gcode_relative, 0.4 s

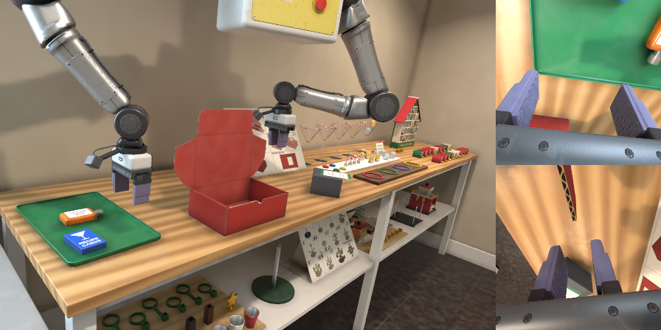R 103 -120 1053, 0 0 -100, 96 29 0, 30. L -70 397 968, 0 0 -100, 95 33 0, 84. Base. Camera -892 542 1281, 84 -47 -26, -46 -88 11

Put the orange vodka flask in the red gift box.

T2 G91 G1 X47.6 Y76.4 Z-7.9 A0.0 B0.4 C0.8 S83.9
